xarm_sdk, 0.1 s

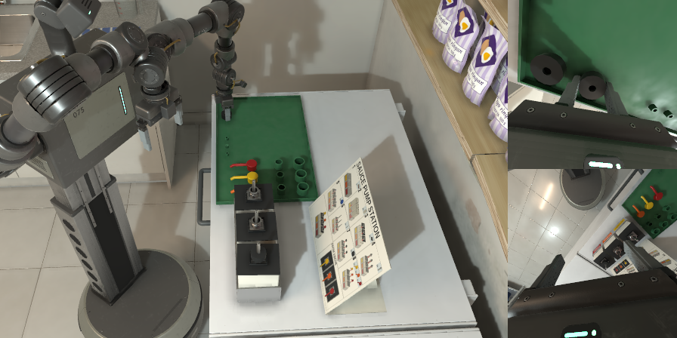R 313 48 542, 0 0 -100, 0 100 0, 110. L 25 664 20, 0 0 -100, 76 -65 0, 44. Base. Camera 1050 -587 1434, -39 55 -74, 82 58 0
right.set_servo_cartesian([312.9, 48.2, 542.4, 180.0, 0.0, -180.0])
right.set_gripper_position(850)
left.set_servo_cartesian([25.3, 663.9, 20.2, 179.9, -0.2, 49.5])
left.set_gripper_position(343)
base.move(0.0, 0.0, 0.0)

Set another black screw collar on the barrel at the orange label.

right.set_servo_cartesian([313.0, 48.2, 542.4, 180.0, 0.0, -180.0])
left.set_servo_cartesian([26.9, 662.7, 26.4, 179.9, -0.3, 49.5])
left.set_gripper_position(305)
base.move(-0.1, 0.0, 0.0)
